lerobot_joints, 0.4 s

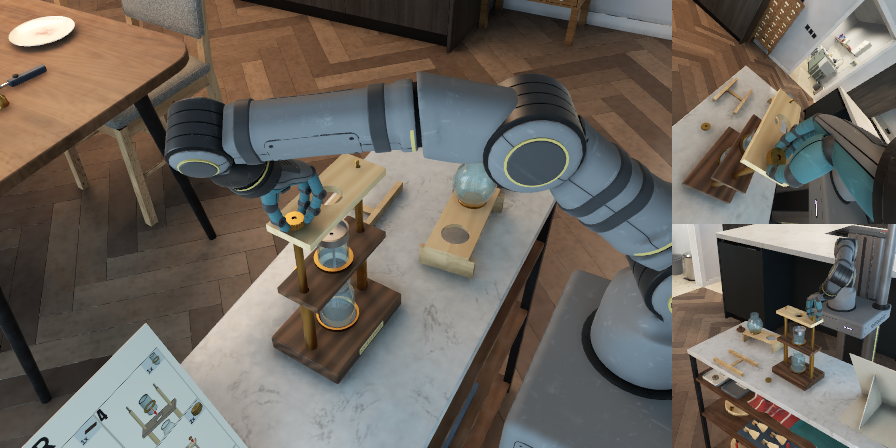R joints -29 40 -2 56 -27 108 130, 492 133 303, 0 0 -100, -26 -96 0, 19, tips 12 24 104, 18 56 106, 3 54 105. Torso joints 574. Base. Camera 117 589 843, 41 -60 -69, -85 -52 -5
{"j1.pos": -28.8, "j2.pos": 40.3, "j3.pos": -1.5, "j4.pos": 56.2, "j5.pos": -26.7, "j6.pos": 108.4, "j7.pos": 129.8, "grip.pos": 23, "thumb_x.pos": 11.9, "thumb_y.pos": 23.6, "thumb_z.pos": 104.2, "index_x.pos": 17.8, "index_y.pos": 56.2, "index_z.pos": 105.6, "middle_x.pos": 3.1, "middle_y.pos": 53.6, "middle_z.pos": 104.9, "t1.pos": 573.6, "forward.pos": 0.0, "left.pos": 0.0, "turn_left.pos": 0.0}

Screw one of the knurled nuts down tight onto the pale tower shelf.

{"j1.pos": -28.5, "j2.pos": 21.1, "j3.pos": 2.7, "j4.pos": 84.6, "j5.pos": -38.6, "j6.pos": 80.1, "j7.pos": 102.8, "grip.pos": 36, "thumb_x.pos": 12.1, "thumb_y.pos": 17.5, "thumb_z.pos": 104.2, "index_x.pos": 17.7, "index_y.pos": 62.4, "index_z.pos": 105.6, "middle_x.pos": 3.0, "middle_y.pos": 61.9, "middle_z.pos": 105.0, "t1.pos": 573.7, "forward.pos": 0.1, "left.pos": -0.2, "turn_left.pos": 0.0}
